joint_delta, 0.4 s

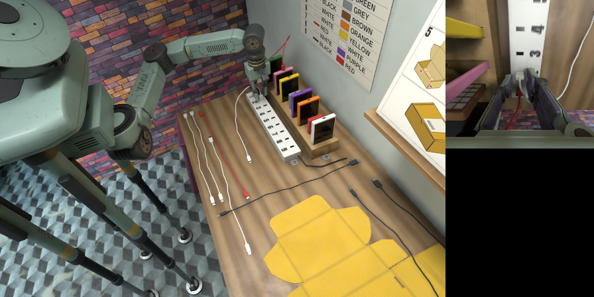R joints -69 99 84 96 82 96 60, 719 191 69, 0 5 -100, -100 -3 0, 27. Torso joints 596. Base. Camera 475 -664 798, 2 66 -75, 94 -27 -20

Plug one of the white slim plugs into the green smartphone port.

R528525477507470519459500 B500500500
